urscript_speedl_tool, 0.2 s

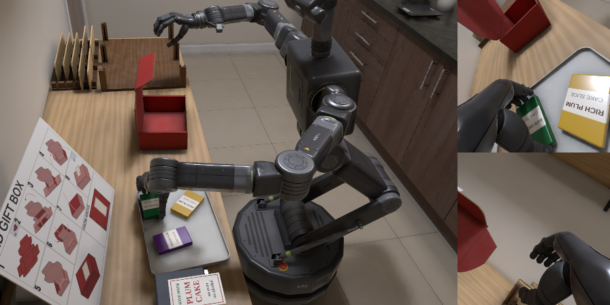R -194 636 1424, -65 64 -40, -55 -77 -34, 50, tips 15 14 124, 21 79 125, 4 80 126, -13 80 121, -28 82 109. L -140 832 779, -8 100 -3, 33 0 -94, 89, tips 16 2 124, 21 -106 124, 4 -99 125, -13 -98 121, -28 -96 106. Base. Camera 853, 5 63 77, 100 -7 0

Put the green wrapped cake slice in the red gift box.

speedl(in_tool([0.000, 0.000, 0.000, 0.00, 0.00, 0.00]), a=5) # right
rq_move(121) # right
set_thumb([0.000, 0.000, 0.000]) # right
set_index([0.000, 0.000, 0.000]) # right
set_middle([0.000, 0.000, 0.000]) # right
set_ring([0.000, 0.000, 0.000]) # right
set_little([0.000, 0.000, 0.000]) # right
speedl(in_tool([0.000, 0.000, 0.000, 0.00, 0.00, 0.00]), a=5) # left
rq_move(59) # left
set_thumb([-0.003, -0.032, 0.010]) # left
set_index([0.000, 0.028, 0.011]) # left
set_middle([-0.001, -0.005, 0.005]) # left
set_ring([-0.001, -0.024, 0.003]) # left
set_little([0.000, -0.012, -0.003]) # left
set_base([0.000, 0.000, 0.00])
